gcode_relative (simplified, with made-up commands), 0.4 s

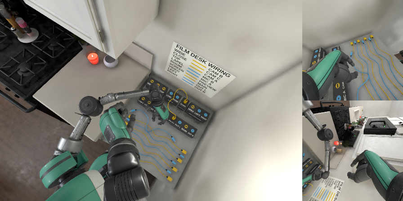R 407 134 582, 70 24 -67, -32 95 1, 10, tips 15 29 125, 15 65 125, 6 44 74, -10 40 66, -21 39 60. L 569 106 142, -38 -4 -93, -34 93 10, 10, tips 15 -29 124, 15 -65 126, 7 -44 74, -10 -40 66, -22 -39 60. Base. Camera 355 17 1028, 29 22 -93, 77 -63 8

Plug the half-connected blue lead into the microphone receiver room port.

T1 G91 G1 X0.0 Y0.0 Z0.0 A0.0 B0.0 C0.0 S9.7
T2 G91 G1 X3.1 Y-12.2 Z-1.4 A-2.1 B2.3 C10.1 S10.1
